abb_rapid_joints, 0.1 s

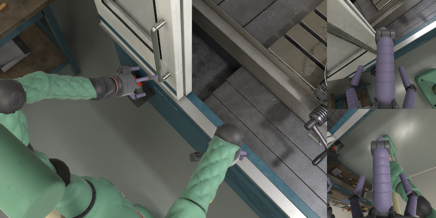R joints -14 -1 28 84 -20 75 21, 468 -161 1343, 0 0 -100, 0 -100 0, 102. L joints 18 -11 28 125 -32 -17 -2, 508 275 1229, 79 -12 -61, -15 -99 -1, 102. Torso joints 405. Camera 115 -399 2778, 21 32 -92, 75 -66 -6
T_ROB_R: MoveAbsJ [-14.5,-1.3,27.8,84.5,-20.1,75.1,20.7], vmax, fine, tool0;
T_ROB_R: g_MoveTo 101.9;
T_ROB_L: MoveAbsJ [18.1,-10.8,28.3,124.7,-32.3,-16.6,-1.5], vmax, fine, tool0;
T_ROB_L: g_MoveTo 102.0;
Set_torso [405.3];

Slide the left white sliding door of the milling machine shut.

T_ROB_L: MoveAbsJ [25.8,-9.2,37.1,125.1,-32.2,-40.1,-7.6], vmax, fine, tool0;
